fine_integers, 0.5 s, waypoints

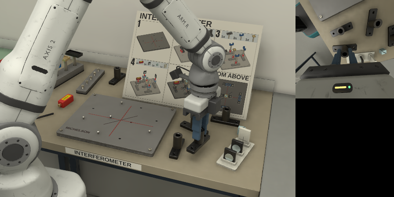R 366 -355 81, 0 -1 -100, 93 -37 1, 22. Base. Camera -489 -426 670, 84 21 -50, 25 -97 1
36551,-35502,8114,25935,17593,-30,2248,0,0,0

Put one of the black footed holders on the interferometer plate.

37024,-24351,11558,16854,26452,-40,1264,6,0,0
